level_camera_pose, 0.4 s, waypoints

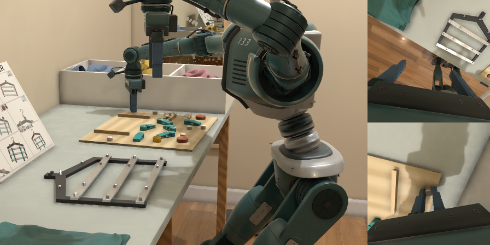R -187 532 2294, 0 100 0, -23 0 97, 18. L -57 210 1301, 0 100 0, -11 0 99, 110. Base. Camera 556, 0 25 97, 100 -2 0
R453633823500600500477500597018 L486552575500600500489500599110 B500500500

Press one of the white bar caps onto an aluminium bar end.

R454624821500600500477500597009
